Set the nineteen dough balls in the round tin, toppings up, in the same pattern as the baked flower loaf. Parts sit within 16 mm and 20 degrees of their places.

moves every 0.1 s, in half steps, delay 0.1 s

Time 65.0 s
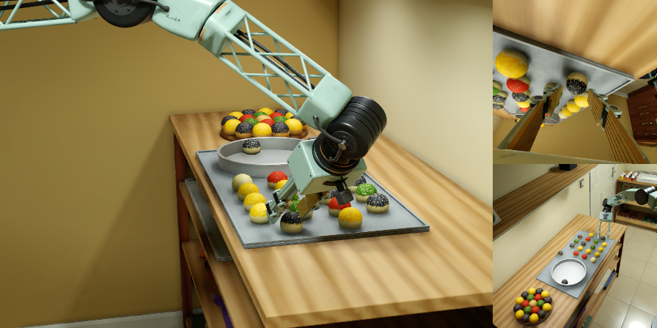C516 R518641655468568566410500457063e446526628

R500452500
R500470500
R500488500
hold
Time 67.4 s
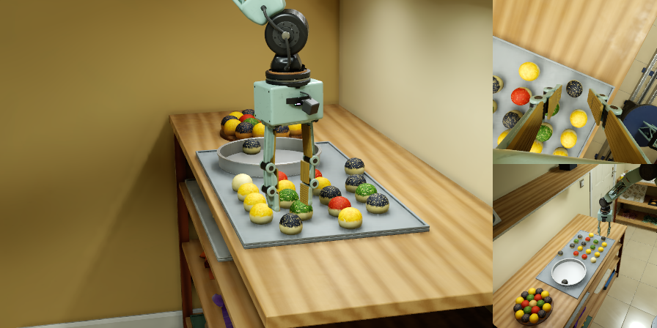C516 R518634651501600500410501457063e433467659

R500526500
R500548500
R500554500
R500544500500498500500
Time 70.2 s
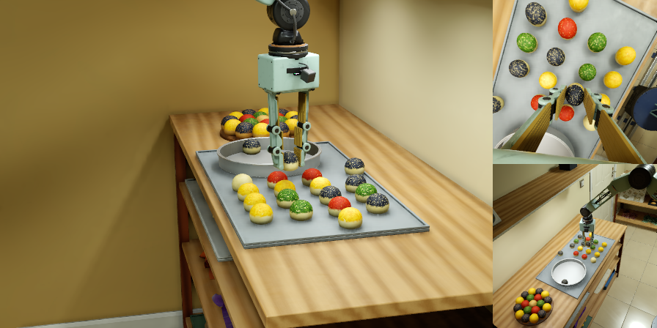C516 R520629710500600499410499456041e432467695

R505500604
R505500604
R505502604
R504504602
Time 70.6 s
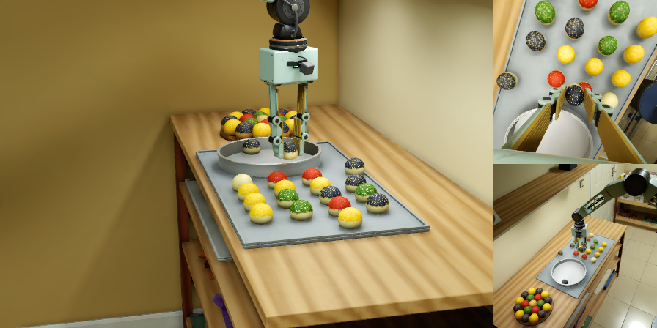C516 R521629733499600499410499456041e431471709

R506506599
R504508591
R503510572
R503510550
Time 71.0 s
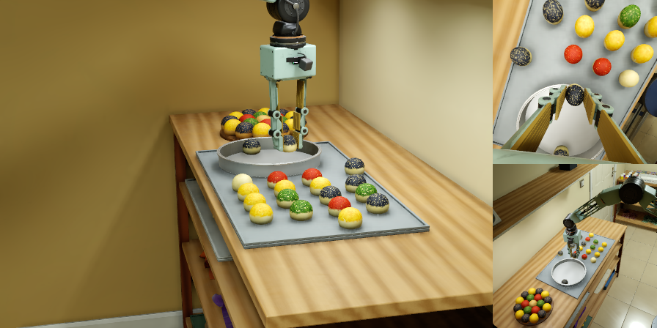C516 R522630754499600499410499456041e431478721

R502506525
hold
R499500498
hold
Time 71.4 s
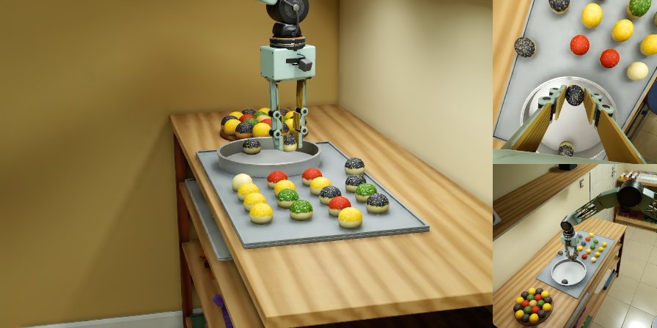C516 R523631759500600500410500456041e431481725

R500504500
R501524497
R501548497
R500562500
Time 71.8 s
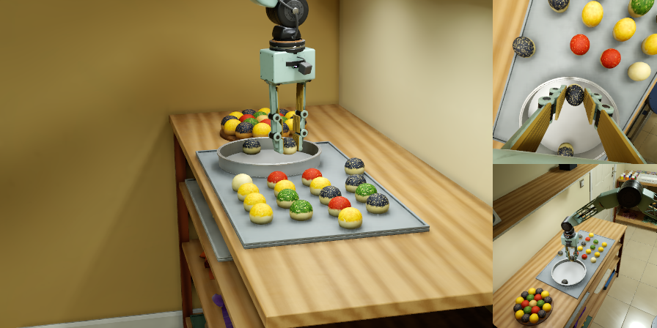C516 R523635759500600500410500456041e432482725

R500558500
R500538500
R500520500499500498511
hold
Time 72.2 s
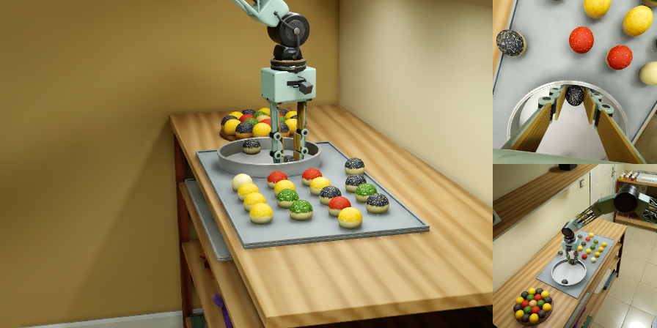C516 R523645759499600500410500456041e434490726

R500502500
hold
hold
hold
R500482500
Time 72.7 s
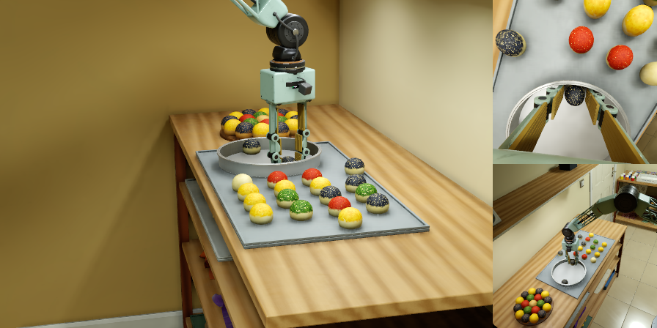C516 R523646759500600500410500456052e434490726

R500462500
R502446499500496500500
R508444499500488500511
R523456497499476498500
